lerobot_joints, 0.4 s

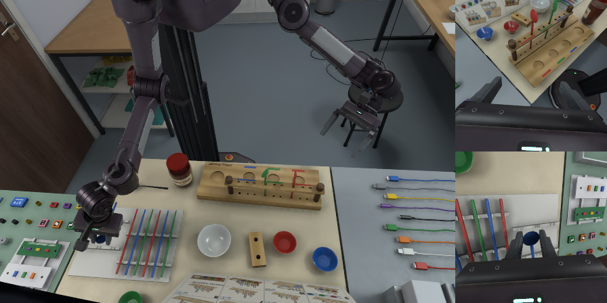R joints -10 1 63 86 32 -72 -37, 95 -632 91, -23 -26 -94, -80 -50 33, 30. L joints 41 -15 38 31 -47 -87 -78, 542 -8 157, -24 -66 -71, -94 34 0, 110. Torso joints 945. Base. Camera 623 -640 831, -41 49 -77, 82 57 -9
{"right_j1.pos": -9.6, "right_j2.pos": 0.8, "right_j3.pos": 63.5, "right_j4.pos": 85.7, "right_j5.pos": 32.4, "right_j6.pos": -71.6, "right_j7.pos": -37.1, "right_grip.pos": 27, "left_j1.pos": 40.7, "left_j2.pos": -15.1, "left_j3.pos": 37.9, "left_j4.pos": 31.0, "left_j5.pos": -46.7, "left_j6.pos": -87.5, "left_j7.pos": -78.2, "left_grip.pos": 100, "t1.pos": 945.0, "forward.pos": 0.0, "left.pos": 0.0, "turn_left.pos": 0.0}

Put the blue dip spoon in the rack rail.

{"right_j1.pos": -22.3, "right_j2.pos": -3.3, "right_j3.pos": 40.7, "right_j4.pos": 97.7, "right_j5.pos": 51.6, "right_j6.pos": -59.4, "right_j7.pos": -35.0, "right_grip.pos": 25, "left_j1.pos": 40.7, "left_j2.pos": -15.1, "left_j3.pos": 37.8, "left_j4.pos": 30.9, "left_j5.pos": -46.6, "left_j6.pos": -87.4, "left_j7.pos": -78.2, "left_grip.pos": 100, "t1.pos": 945.0, "forward.pos": 0.0, "left.pos": 0.0, "turn_left.pos": 0.0}
